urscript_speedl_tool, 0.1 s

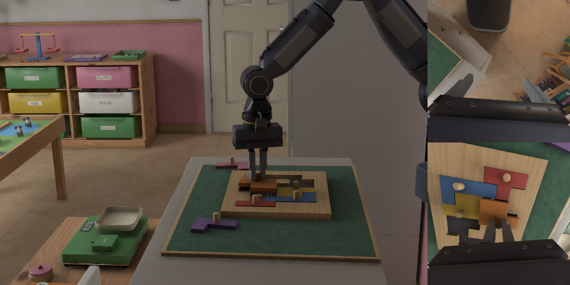R 89 495 1371, 0 100 0, -99 0 -13, 12. L 423 287 893, 0 100 0, 56 0 -83, 110. Base. Camera 557, -1 29 96, 100 3 0

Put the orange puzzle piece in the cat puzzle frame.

speedl(in_tool([0.008, 0.004, 0.051, 0.00, 0.00, 0.00]), a=5) # right
rq_move(254) # right
speedl(in_tool([0.000, 0.000, 0.000, 0.00, 0.00, 0.00]), a=5) # left
rq_move(0) # left
set_base([0.000, 0.000, 0.00])
